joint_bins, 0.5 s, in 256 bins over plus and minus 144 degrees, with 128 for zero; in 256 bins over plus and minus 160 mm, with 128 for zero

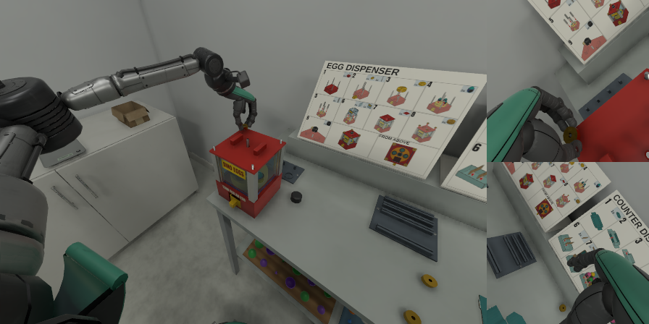R joints 129 94 -102 104 96 -74 -4, 458 -440 1087, -1 1 -100, 96 26 -1, 96, tips 15 -12 123, 24 106 124, 6 106 126, -10 41 66, -22 39 60. L joints 110 58 -98 89 90 -59 11, 603 263 1026, -4 1 -100, -93 35 4, 18, tips 16 -28 124, 23 -60 124, 6 -62 124, -10 -40 59, -21 -40 53. Torso joints 247. Base. Head 25 34. Camera 132 37 1308, 68 35 -65, 42 -91 -5

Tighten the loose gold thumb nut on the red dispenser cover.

128 128 128 128 128 128 128 254 128 128 128 128 128 128 128 128 128 128 128 128 128 128 128 122 123 135 114 146 119 89 9 127 127 128 128 128 128 128 127 129 128 127 127 128 127 127 128 128 128 128 128 128
